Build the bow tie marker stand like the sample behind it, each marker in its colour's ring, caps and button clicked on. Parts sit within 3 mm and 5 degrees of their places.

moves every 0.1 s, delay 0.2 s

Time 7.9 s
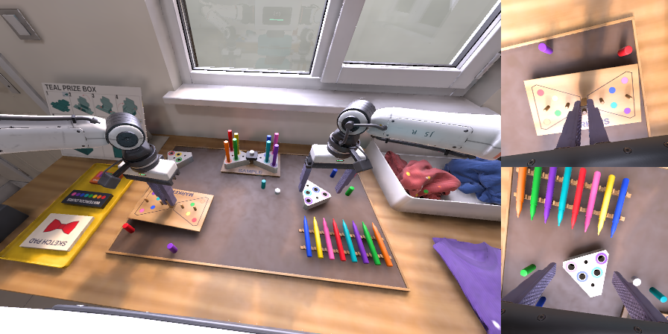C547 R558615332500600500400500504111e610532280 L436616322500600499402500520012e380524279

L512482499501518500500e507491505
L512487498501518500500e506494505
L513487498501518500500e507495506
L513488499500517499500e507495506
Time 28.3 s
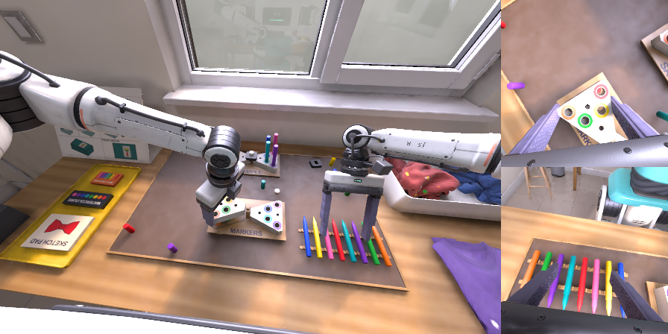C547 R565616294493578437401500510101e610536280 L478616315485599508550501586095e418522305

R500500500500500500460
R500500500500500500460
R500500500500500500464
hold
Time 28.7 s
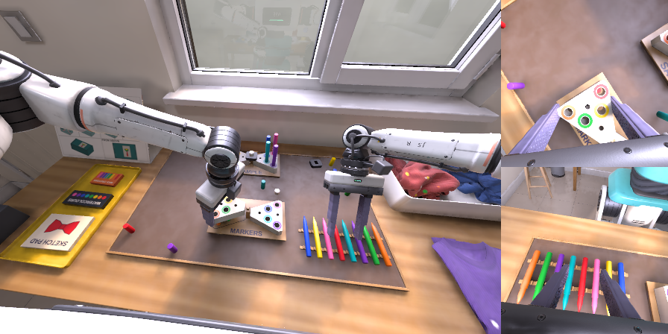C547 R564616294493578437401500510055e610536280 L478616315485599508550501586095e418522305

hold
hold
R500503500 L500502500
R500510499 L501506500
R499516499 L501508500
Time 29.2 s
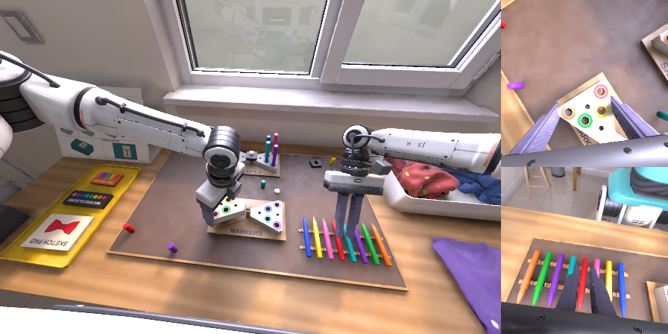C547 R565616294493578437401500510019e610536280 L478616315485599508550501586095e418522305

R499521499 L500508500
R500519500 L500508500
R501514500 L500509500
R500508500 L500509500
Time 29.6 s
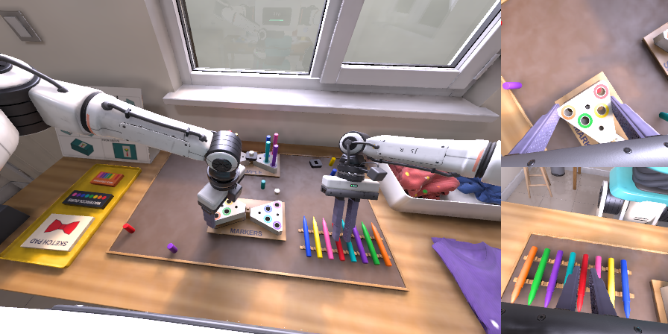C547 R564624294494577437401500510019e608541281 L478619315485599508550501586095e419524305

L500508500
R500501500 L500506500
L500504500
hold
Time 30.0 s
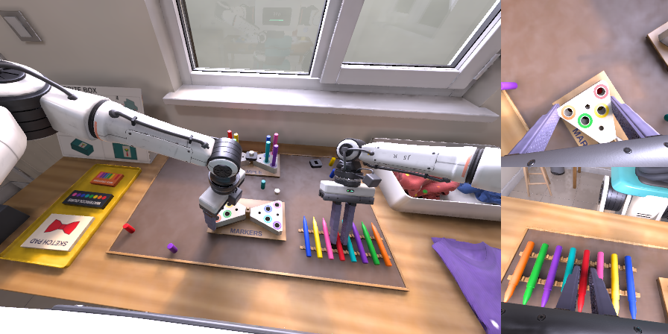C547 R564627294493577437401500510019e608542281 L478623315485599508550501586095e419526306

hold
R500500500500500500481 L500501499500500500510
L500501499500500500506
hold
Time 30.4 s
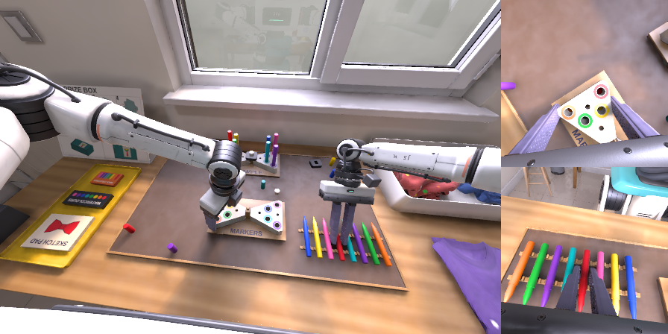C547 R564627294493578437401500510019e608542281 L478624315485598508550500586095e419527306

hold
hold
hold
hold
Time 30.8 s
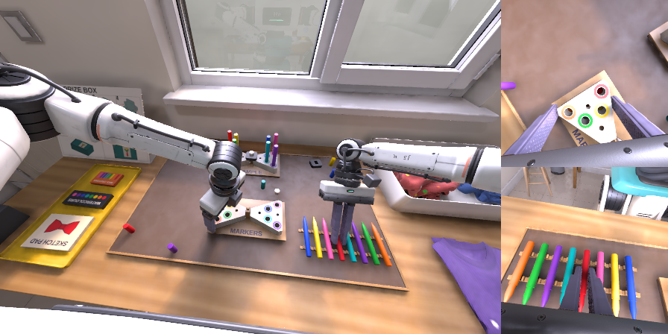C547 R564627294493578437401500510013e608542281 L478624315485598508550500586101e419527306

hold
R500494500 L500494501
R500483500501500500500 L500483501e499488498
R498472501504499500500 L494472499500502500500e490481494
R494462503508498499500 L484466497500505499500e476480488
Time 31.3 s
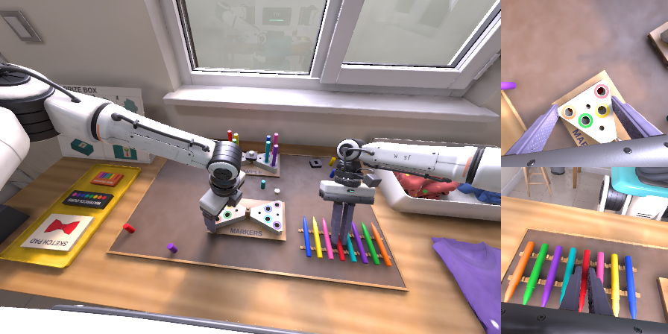C547 R564626294493578437401500510013e608541281 L478623315485598508550500586101e419526306

R489460504512497499500e509470491 L472470496499509498500e462484482
R484463505515497499500 L461480494498514498500e450490475
R478470507516497499500 L455490493497518498500
R473476509517496499500 L453495492497519498500
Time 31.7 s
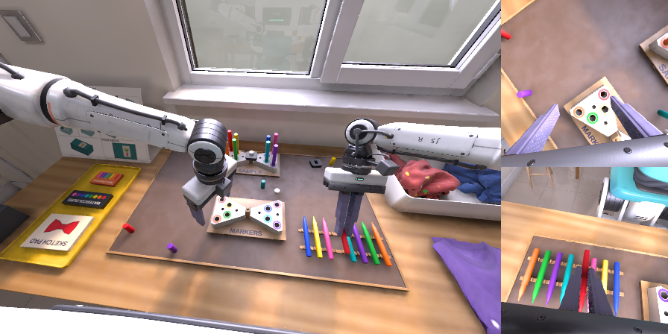C547 R561609295496586450400500507013e613528276 L469609314488599509559500581101e403518298

R470481511517496499500 L452498493497518498500
R467486512517496500500 L452499493497518498500
R465491513518496501500 L453500492497518498500
R464495513518496501500e484486509 L453501493497518499500
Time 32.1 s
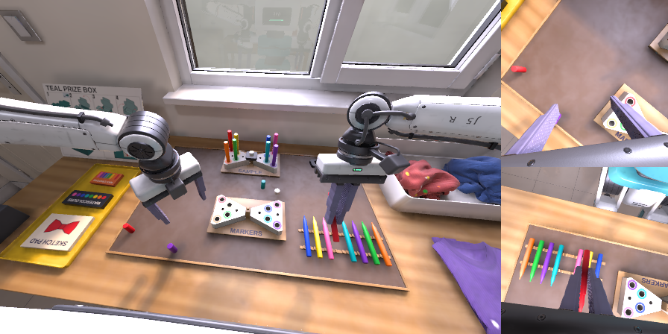C547 R551600299500596470400501502013e612522276 L451607311494599508577500564101e386520285

R464497513518496501500e481486511 L452501493497519499500e472515451
R464499513518496501500e479489512 L452502493497519499500
R463500513518496502500e478491512 L453503492497518500500
R464500513517496502500 L454505492497517500500
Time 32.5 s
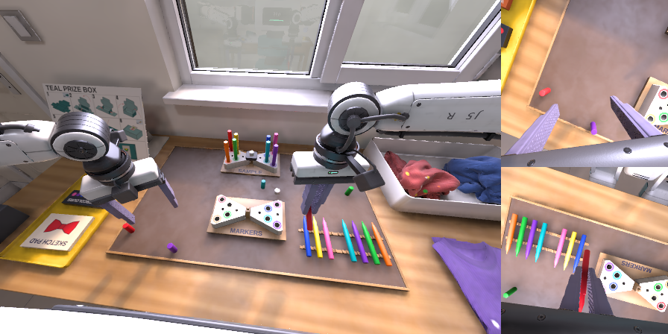C547 R536597304501600497400501496013e604516281 L430607307499600504591499540101e369527263

R465500513518496502500 L461509494498513500500
R464500513518496502500 L473514496499507501500
R464500513518496502500 L486513498
R464500513518496503500 L495507500
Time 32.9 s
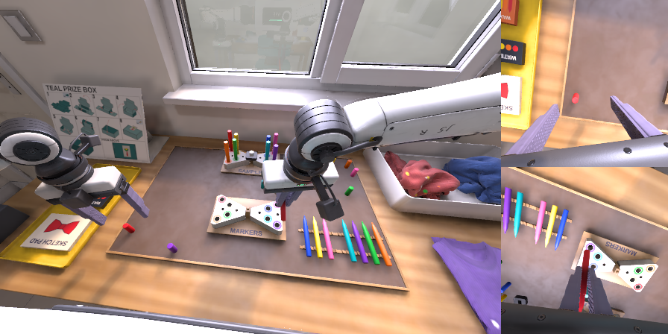C547 R520597310498597524401501490013e593512286 L411609304501600501598499518101e363535245

R465500512517496503500
R465500513517496503500
R464500514518496504500
R464501513518496504500
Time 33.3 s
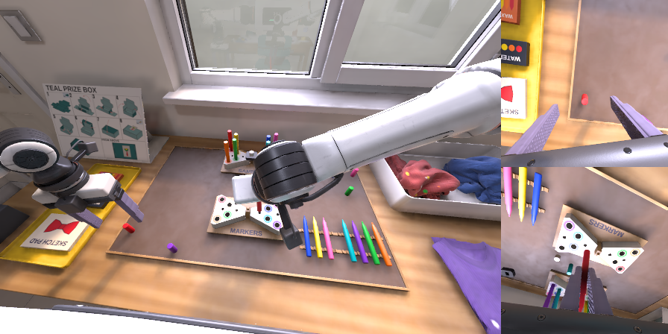C547 R504597315493587548401501484013e579512292 L408613304500600500599500516101e363536243

R463503513517496504500
R460505514515496504500
R465509512511497503500
R476513508506498501500
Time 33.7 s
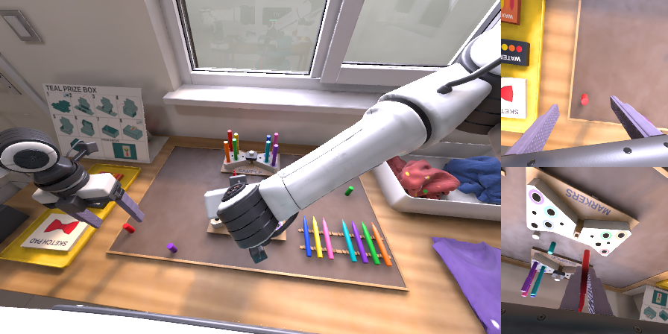C547 R488598321485571569402500479013e562516295 L408613304500600500599500516101e363536243

R488512505
R496507502
hold
hold
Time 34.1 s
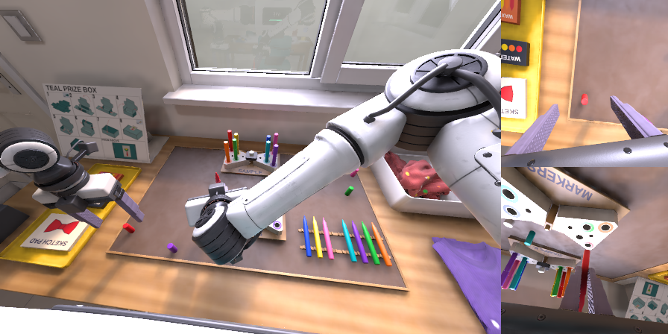C547 R477603325482563575403501476013e551522296 L408613304500600500599500516101e363536243

hold
R501504500 L500507499500500500460
R501508500 L500513499500500500460
R500509500 L500516499500500500460
R500508500 L500515500
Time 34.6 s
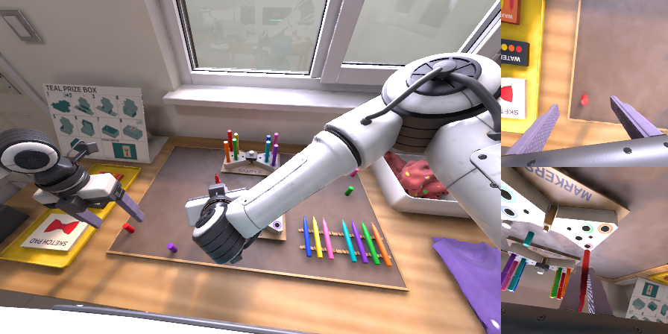C547 R477604325481563575403501476013e550524296 L408615303500600500599500516101e363536244

R500510500 L500515500500500500460
R500512500 L500515500500500500461
R500514500 L500513500
R500514500 L500509500
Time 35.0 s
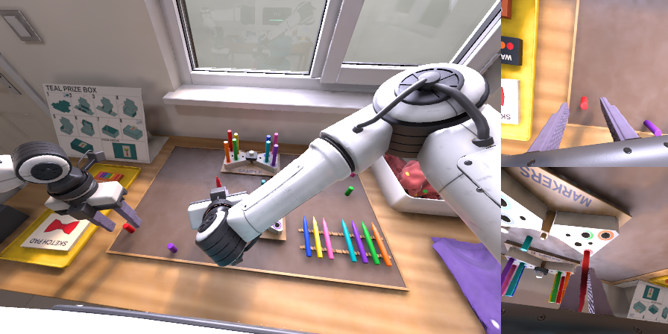C547 R477608325481563575403501476013e549527297 L408622303500600500599500516060e363536245

R500510500 L500505500
R500507499
hold
hold
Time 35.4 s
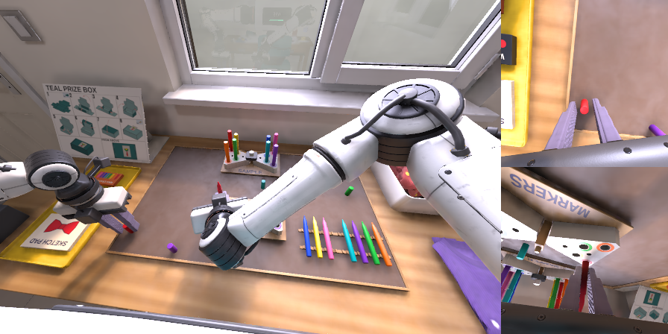C547 R477613325481563575403501476013e548529297 L408625303500600500599500516032e364536246

R500501500500500500500
hold
R500501500500500500510 L500500500500500500475
R500501500500500500506
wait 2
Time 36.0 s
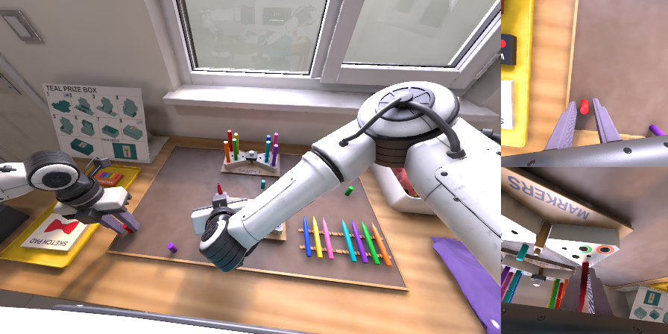C547 R477614325481563576403501476013e548530297 L408625303500600500599500516032e363536246

R500500500
hold
R500498499
R501490495
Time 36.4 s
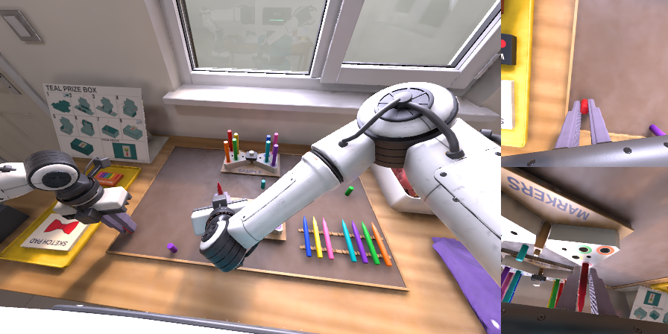C547 R477614325481563576403501476019e548530297 L408625303500600500599500516015e364536246

R503479490
R504467485
R507459483
R517460491500503500500
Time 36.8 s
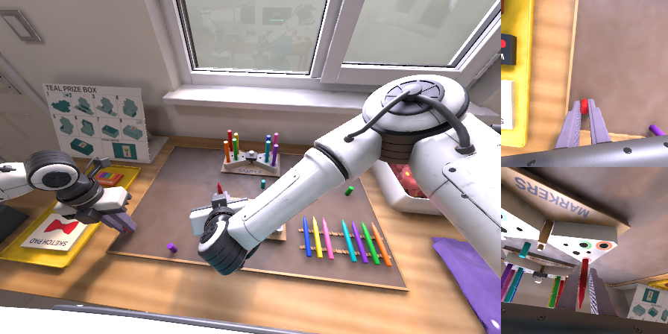C547 R478608322481563576403500476019e549524296 L408625303500600500599500516015e364536246

R526467500500507500500
R527479505499513500500
R523491506499517500500
R518497506500519500500
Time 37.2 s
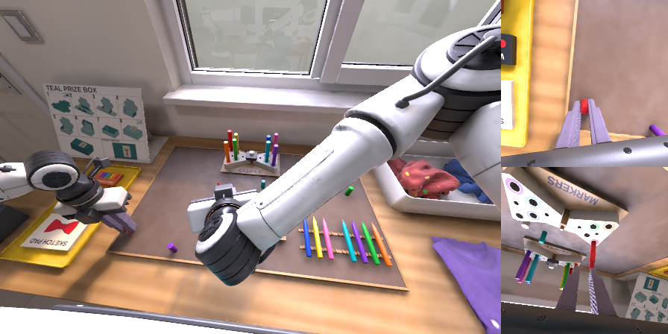C547 R484593319485563576402500480019e555516295 L408625303500600500599500516015e363536246

R516499505500520500500
R515500504500519499500
R515500504500519499500
R515500504500519500500
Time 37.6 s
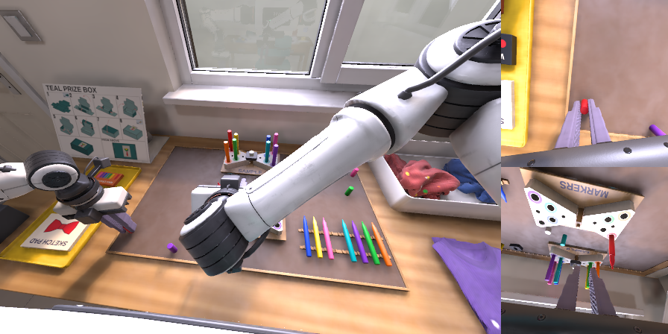C547 R493590321506564577400500507019e553516295 L408625303500600500599500516015e364536246

R515500503499519500500e488499498
R515500503499518500500e488492496
R515500502500518500500e487489495
R515500501500519500500e487491495
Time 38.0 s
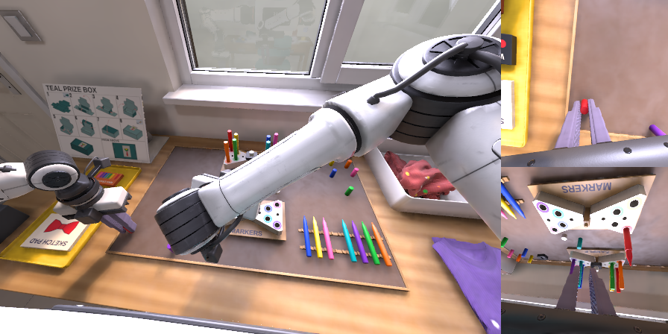C547 R500590323528564572406501535019e547518295 L408625303500600500599500516015e363536246

R515500501500519500500e490497497
R516500500500518501500e495501499
R516500498499518501500e494495497
R515500497499519500500e493497497
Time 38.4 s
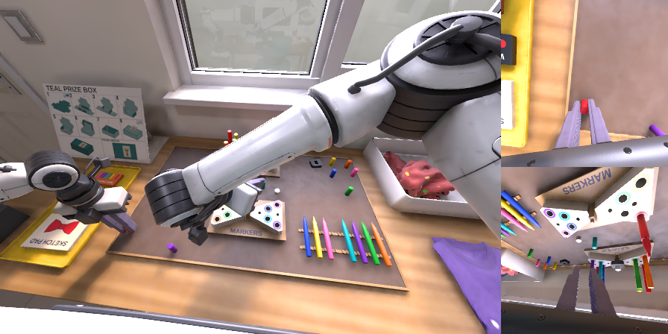C547 R506590324546564561420500560019e542515293 L408625303500600500599500516015e364536246

R514500497500519500500
R515501496500518500500e498504501
R516500496500518501500e498500500
R515500495500519501500
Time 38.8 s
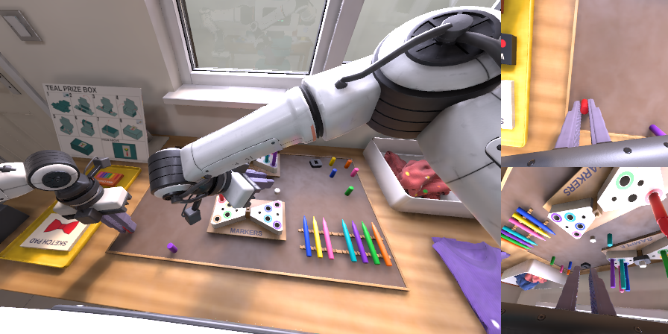C547 R513590323561565545440500580019e540515292 L408625303500600500599500516015e364536246

R514500494500519500500
R514500493499519500500e501503501
R514500493500518500500e500497499 L500498500
R513500492500518500500e500494498 L500489500
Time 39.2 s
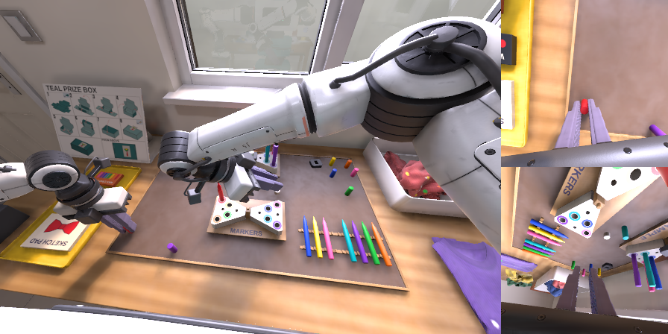C547 R519590320571565526465500594019e540516293 L408625303500600500599500516015e364536246

R512500491500519501500e502498500 L501478501
R512500491500519501500 L503466502
R513500491500518500500 L506457501
R513500491500518500500 L511453503
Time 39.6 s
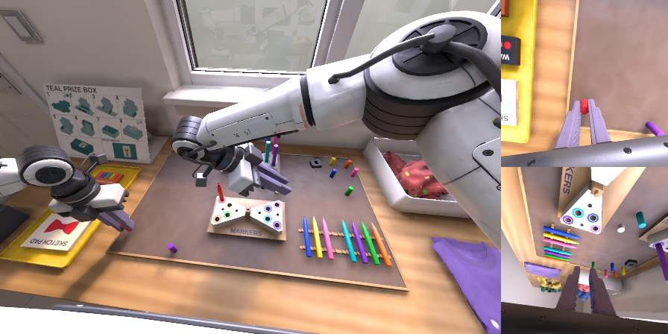C547 R525590317575566505493500600019e540515293 L408620304500600501599500515015e363536245

R512500490500519501500 L517453505
R512500489500519501500e511500503 L526457508
R512500490500519500500e508494500 L533463510
R511500490500518500500e511495500 L539470512
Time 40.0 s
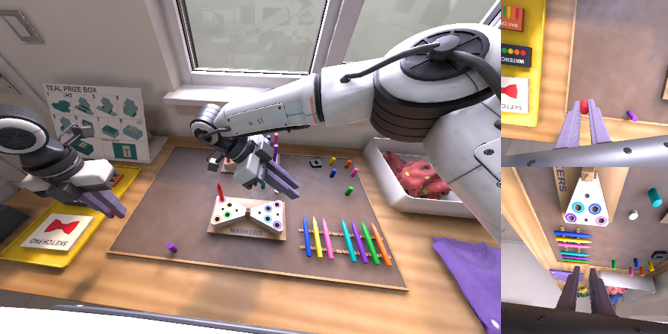C547 R531590313573567484521500598019e545517294 L413600305500600501599500516015e364534247

R511500490500518501500e517499502 L543478514
R512501489500519501500 L548486515
R512502489500519500500 L550492516500500499500
R511503490500518500500 L550497516e532481540
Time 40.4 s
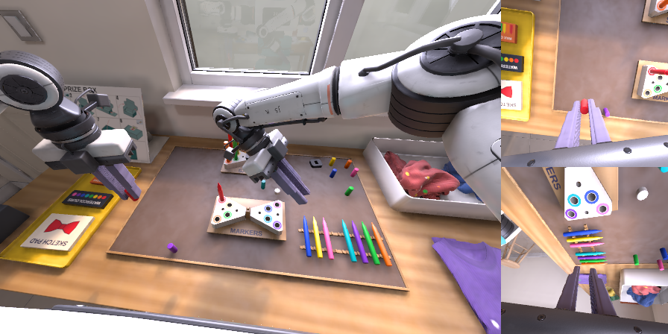C547 R536590308565567465548500588019e550516295 L429587310499600500599501516015e370523264

R511504490500518500500 L549500516e535482537
R511505490500519500500 L549500515e537486534
R510507490500519500500 L549501515e539490532
R509508491500519500500 L548502515500500499500e540493529
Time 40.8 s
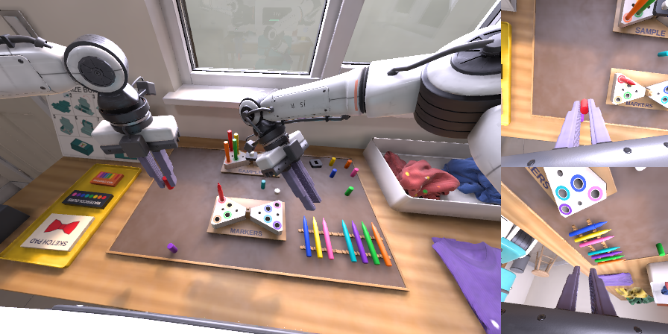C547 R541592303552568448570500571019e560517296 L451585317499600500599501516015e385515282

R509509492501519501500 L545503514e538497525
R508510493501518501500 L534506511e528500517
R507511493500518500500 L521509507e517502510
R506513494500519500500e526510496 L509507504
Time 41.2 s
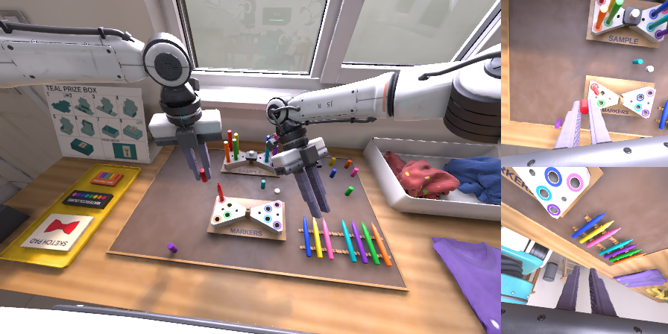C547 R545595299532569435590500544019e573519295 L473586324500600499599501516015e405511297

R506514495501519500500
R505515496501518500500
R504516496500518500500
R503520497500518500500
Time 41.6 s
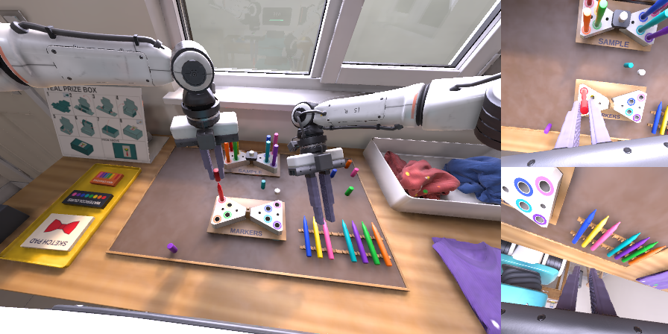C547 R548600297515569429598500521019e582522293 L477588325500600500599500516015e407512298

R503523497500517500500
R502525498501512500500
R501524499501506500500
R501516500
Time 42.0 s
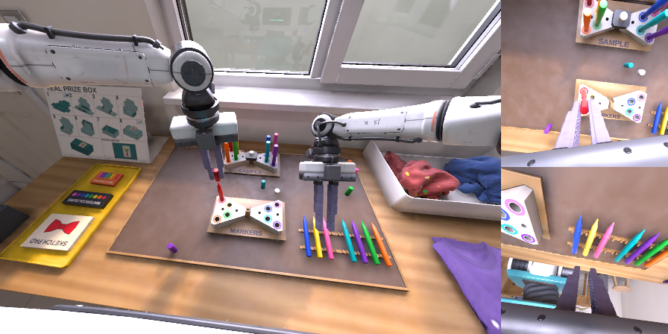C547 R549609295496569428600500494019e591526291 L477588325500600500599500516015e407512298

hold
R500500500
hold
hold
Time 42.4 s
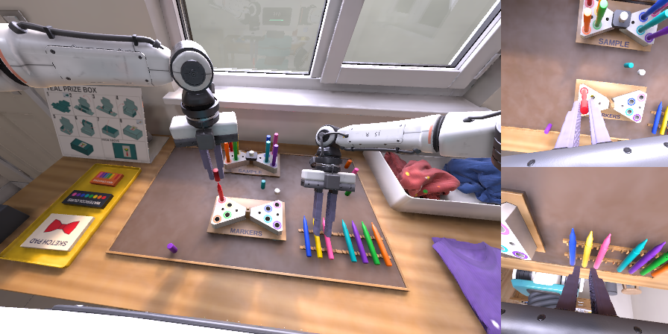C547 R550616295492569428599500489019e592530291 L477588325500600500599500516015e407512298

hold
R500507500 L500505499
R500514499 L499510498
R500519499 L499514499
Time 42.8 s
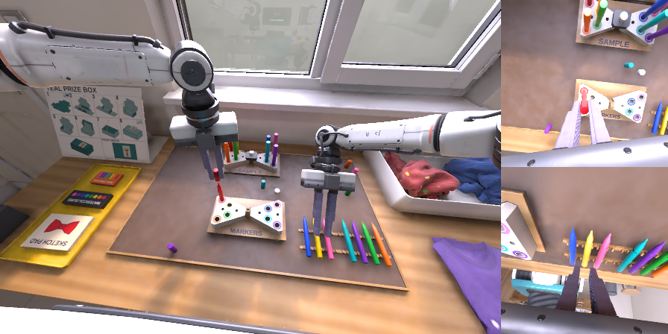C547 R549616295492570429599500489019e592530291 L477588325500600500599500516015e407512298

R499521500e500520500 L500515500e499504501
R499518500e501520499 L501516500e500506502
R501512500e501513499 L501516499e502507503
R500505500e501505499 L500513499
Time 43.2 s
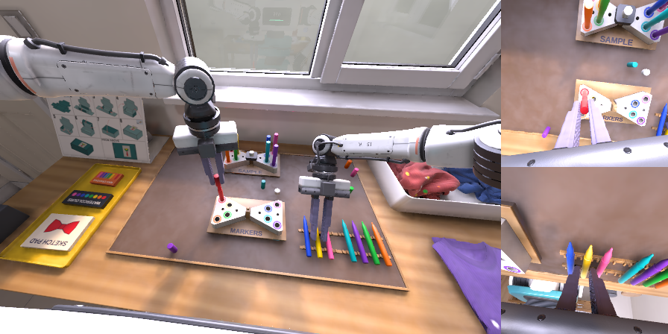C547 R549624295492569428599500489019e591536291 L477594325500600500599500516015e407514299

L499508500
L500504500
hold
hold
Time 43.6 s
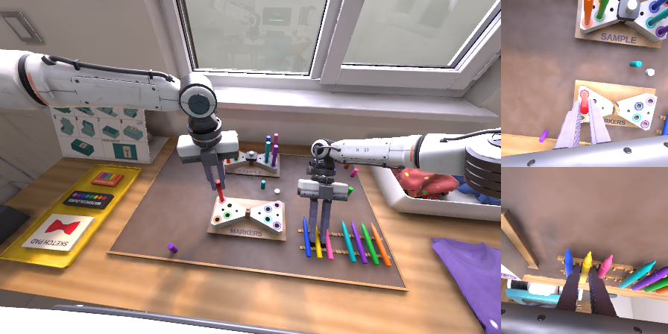C547 R549627295492570429599500489019e591540291 L477600325500600500599500516015e408517300

R500500500500500500482 L500501500500500500510
L500501500500500500506
hold
hold
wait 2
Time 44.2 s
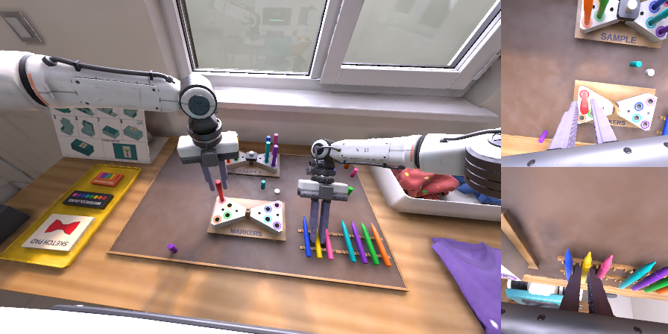C547 R549627295492570429599500489013e591540291 L477600325500600500599500516021e408517300

R500498500 L500498501
R500489501 L500488501
R499479501501500500500 L499476500500499500500
R498469500506499500500 L493465501500496500500
R496464501511497499500 L484461503500492500500
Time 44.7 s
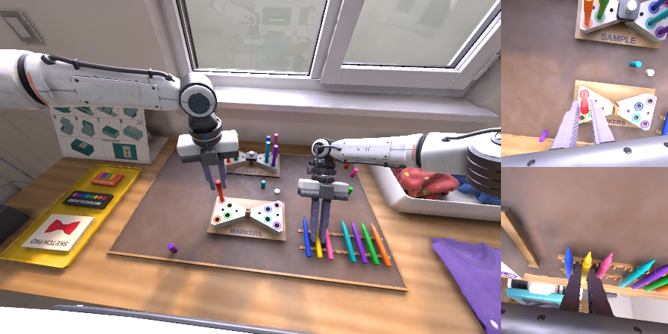C547 R549625295492570429599500489013e592539291 L477598325500600500599500516021e407516299

R493464503515496499500 L473467505500487500500
R491468504516496499500 L462477507500483500500e476492481
R487472505517497499500 L457487509500481500500e473497479
R483475506517497499500 L455492510499481500500e473502480
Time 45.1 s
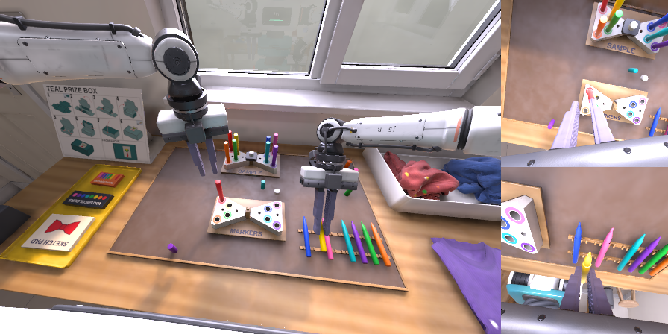C547 R547609296496582443600500494013e599522286 L468582327500600500595500531021e398510292

R479478508517496499500 L454496510499481501500e475505481
R476482509517496500500e491474495 L453499510500481501500e477506482
R474487510517496501500 L453501510500481501500e478508481
R472491510517496501500 L453501509500481501500e480508482
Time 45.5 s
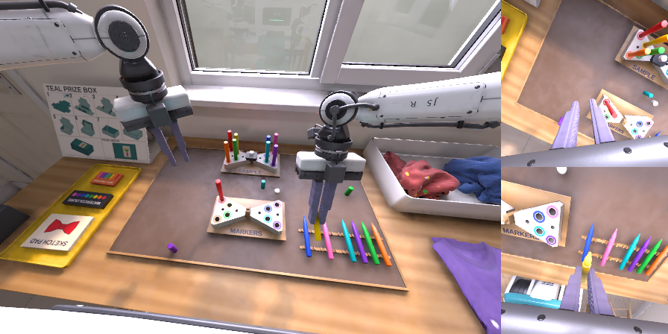C547 R541599298500593463600500498013e599512283 L451578330501600500584500554021e390511286

R471495510517496501500 L455502509500482501500e483507483
R471497511517496501500 L457503509500484501500
R471499511517496502500 L466507507500489501500
R471500511518496502500 L477509505
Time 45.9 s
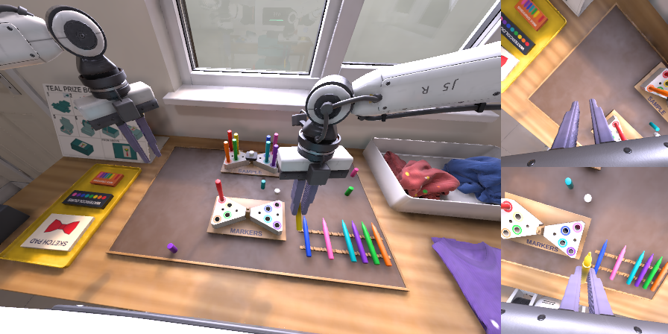C547 R529595303500599488600500505013e593503282 L431579334500600500566500575021e381514277

R470500512518496502500 L489506503501499500500
R470500511517496502500 L497502501
R471500511517497503500
R472500511518496503500
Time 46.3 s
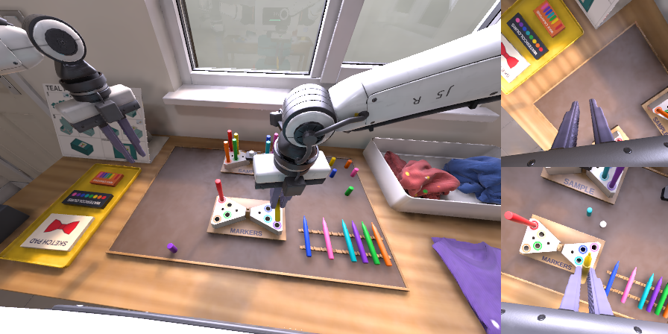C547 R516595307498599515599500511013e584496283 L420581336500600500558500582021e377517274

R471500511518496503500
R471501511517496503500e465493501
R471502511517496504500
R471504511517496504500
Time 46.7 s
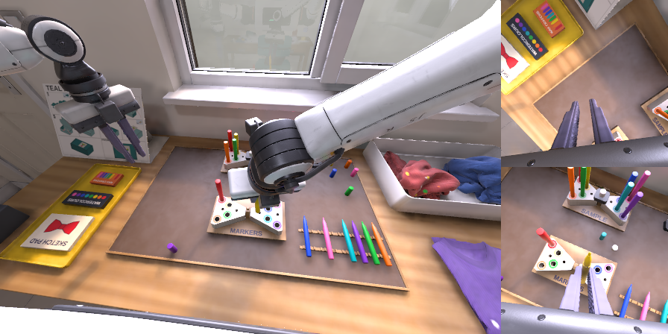C547 R503595312493592540599500516013e571492284 L420581336500600500558500582021e377517274

R469508512516497504500
R469512512515497504500e462518508
R477516508510498503500e470520508
R487518504e486523510 L500500500
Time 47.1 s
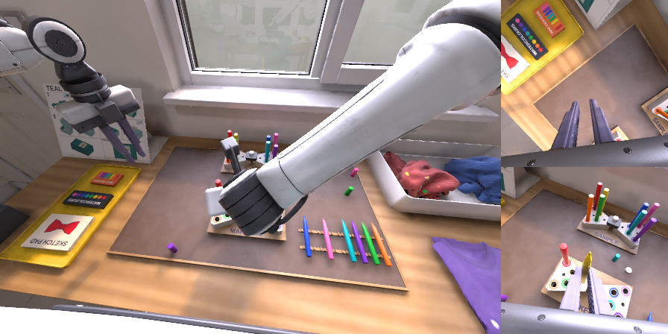C547 R490597317486579560598500522013e555494286 L420582336500600500558500582021e377517274

R496512502501499500500e498517508
R500505501e500507503
hold
hold
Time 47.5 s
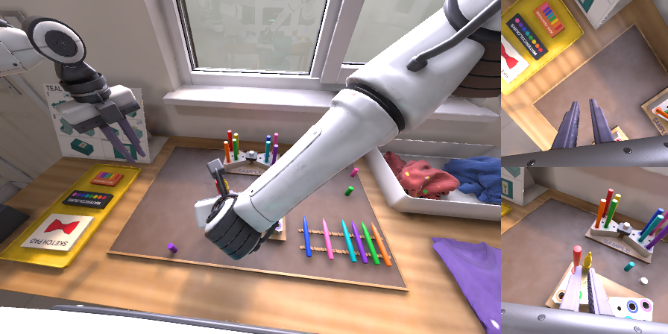C547 R483604319483572567597500524013e547503289 L420582336500600500558500581021e377517274

R500504501
R501507502e503512505
R501508501e506515507
R500507501e504514506
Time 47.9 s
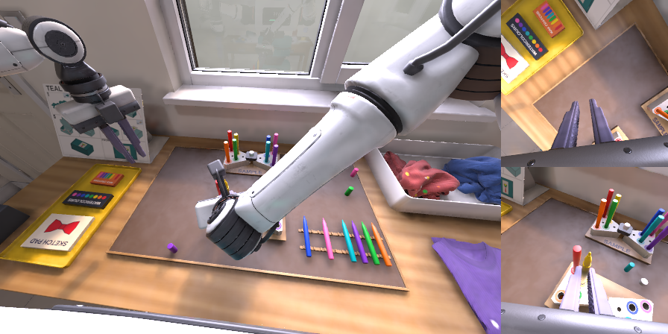C547 R483604320483572567597500525013e547504290 L420582336500600500558500581021e377517274

R500509501
R500512500
R500514499
R500513499e500517505
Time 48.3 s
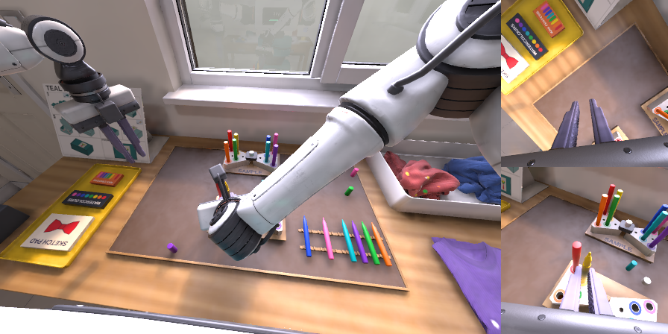C547 R484608320483572567597500525013e549509292 L420582336500600500558499582021e377517274

R500510499500500500500e505518506
R501507500e505514504
R501504500e503507502
hold
